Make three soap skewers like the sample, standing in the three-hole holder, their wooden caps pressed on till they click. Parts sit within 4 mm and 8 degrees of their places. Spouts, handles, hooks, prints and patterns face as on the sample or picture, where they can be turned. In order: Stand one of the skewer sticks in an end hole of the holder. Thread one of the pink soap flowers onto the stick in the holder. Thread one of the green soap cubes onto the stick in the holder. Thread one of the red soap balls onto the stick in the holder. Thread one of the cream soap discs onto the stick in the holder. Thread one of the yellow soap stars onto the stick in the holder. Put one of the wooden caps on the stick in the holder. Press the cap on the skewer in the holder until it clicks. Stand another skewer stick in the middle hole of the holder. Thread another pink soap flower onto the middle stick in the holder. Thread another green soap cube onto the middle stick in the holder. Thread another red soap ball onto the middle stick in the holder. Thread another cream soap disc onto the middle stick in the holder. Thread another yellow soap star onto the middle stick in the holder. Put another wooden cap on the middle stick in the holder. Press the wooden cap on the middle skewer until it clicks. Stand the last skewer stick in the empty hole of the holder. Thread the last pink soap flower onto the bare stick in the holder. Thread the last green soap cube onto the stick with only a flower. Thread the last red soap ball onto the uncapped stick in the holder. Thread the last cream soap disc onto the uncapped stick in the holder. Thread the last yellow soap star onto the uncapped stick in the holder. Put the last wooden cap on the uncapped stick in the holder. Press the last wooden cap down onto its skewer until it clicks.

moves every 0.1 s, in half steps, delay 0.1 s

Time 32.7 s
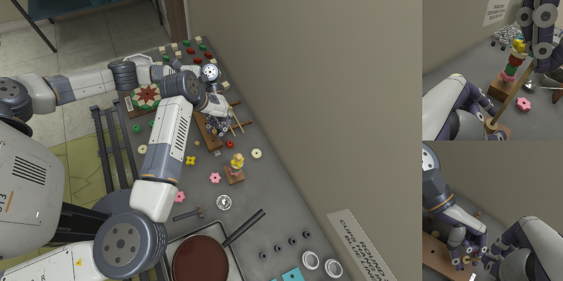C564 R498641343488599500592511537000t514545623i521552626m504549625r487551622l473553610e466597251 L501671345462560430412500547009t515471624i516435625m506457574r490460566l479461560e417642390

Rm501497498 Lt500497500i500504500
Rt502503499i500494498m501499499 Lt500497500i500504500
Rt502503499 Lt500497500i500505500
Rt501501500i499496499 Lt500497500
Rt501503499i498494498 Lt500497500i501505500
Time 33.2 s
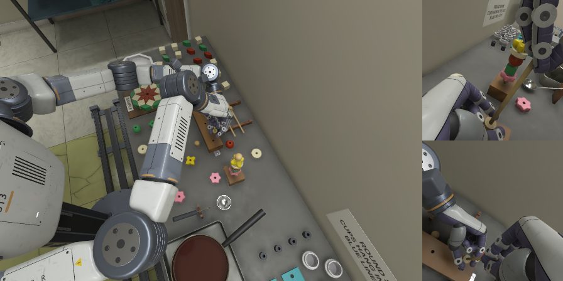C564 R498641343488599500592511537000t514545623i522552626m504550625r487551622l473553610e466597251 L501671345462560430412500547002t515466624i516441625m506457574r490460566l479461560e417642390

R500498500t502505498m500498499 L500498500t500497500i501505500
R501496499t502507497i499493497 Lt500496500i501505500
Rt502508497i499492497m500497499 L498498496
R503498497t502509496i499491496 L497498494t500498499i500503498
Rt502508497i499492497 Lt500494498i501508497m500500498r500499498l500500498
